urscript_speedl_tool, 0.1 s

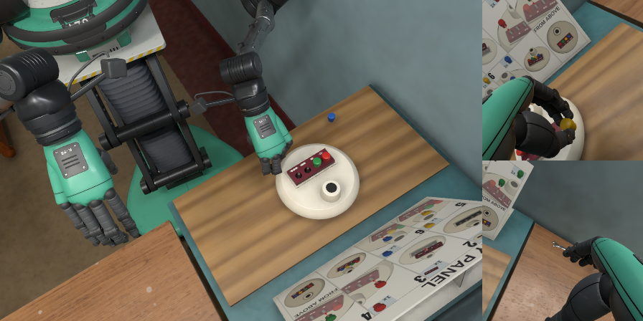R -257 522 223, 0 100 0, 38 0 -93, 96, tips 15 -12 123, 21 106 124, 4 106 125, -13 107 122, -28 104 102. L -42 742 386, -1 100 0, -43 -1 90, 9, tips 15 -35 124, 24 -60 125, 7 -59 125, -10 -42 56, -22 -42 51. Base. Camera 863, -11 88 47, 99 13 0

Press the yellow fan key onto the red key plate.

speedl(in_tool([0.000, 0.000, 0.000, 0.00, 0.00, 0.00]), a=5) # right
rq_move(0) # right
set_thumb([0.000, 0.000, 0.000]) # right
set_index([0.000, 0.000, 0.000]) # right
set_middle([0.000, 0.000, 0.000]) # right
set_ring([0.000, 0.000, 0.000]) # right
set_little([0.000, 0.000, 0.000]) # right
speedl(in_tool([-0.186, -0.080, 0.017, 0.02, -0.02, -0.19]), a=5) # left
rq_move(255) # left
set_thumb([0.000, 0.000, 0.000]) # left
set_index([0.000, 0.000, 0.000]) # left
set_middle([0.000, 0.000, 0.000]) # left
set_ring([0.000, 0.000, 0.000]) # left
set_little([0.000, 0.000, 0.000]) # left
set_base([0.000, 0.000, 0.00])
